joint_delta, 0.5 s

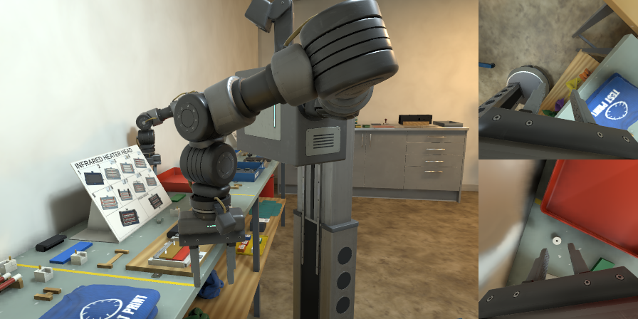R joints 68 84 -88 65 -71 7 -16, 330 -745 76, 0 1 -100, -100 3 0, 38. L joints 105 51 -120 118 -69 0 45, 443 356 146, 0 0 -100, 94 -34 0, 48. Torso joints 835. Base. Camera 641 868 461, -44 -88 -18, -89 45 -2

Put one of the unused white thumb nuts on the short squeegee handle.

R482492494497526504508500 B500500500
